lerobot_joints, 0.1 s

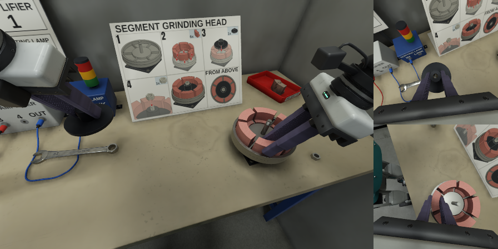R joints -38 108 52 129 -63 70 -21, 357 -214 932, 12 36 -93, 95 -32 0, 25. L joints 120 58 -87 130 -84 91 67, 416 200 1010, 45 -5 -89, -11 -99 0, 34. Torso joints 257. Base. Head -3 46. Camera 151 -5 1227, 70 -4 -72, -6 -100 0
{"right_j1.pos": -37.5, "right_j2.pos": 108.0, "right_j3.pos": 51.8, "right_j4.pos": 129.2, "right_j5.pos": -63.3, "right_j6.pos": 69.9, "right_j7.pos": -20.6, "right_grip.pos": 19, "left_j1.pos": 119.6, "left_j2.pos": 57.6, "left_j3.pos": -86.5, "left_j4.pos": 129.6, "left_j5.pos": -84.4, "left_j6.pos": 90.7, "left_j7.pos": 66.8, "left_grip.pos": 26, "t1.pos": 256.7, "forward.pos": 0.0, "left.pos": 0.0, "turn_left.pos": 0.0, "pan.pos": -3.4, "tilt.pos": 45.7}

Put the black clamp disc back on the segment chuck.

{"right_j1.pos": -37.7, "right_j2.pos": 107.8, "right_j3.pos": 51.5, "right_j4.pos": 129.2, "right_j5.pos": -63.6, "right_j6.pos": 69.8, "right_j7.pos": -20.8, "right_grip.pos": 0, "left_j1.pos": 119.7, "left_j2.pos": 57.6, "left_j3.pos": -86.4, "left_j4.pos": 129.5, "left_j5.pos": -84.3, "left_j6.pos": 90.8, "left_j7.pos": 66.9, "left_grip.pos": 0, "t1.pos": 256.9, "forward.pos": 0.1, "left.pos": -0.1, "turn_left.pos": 0.0, "pan.pos": -3.5, "tilt.pos": 45.7}
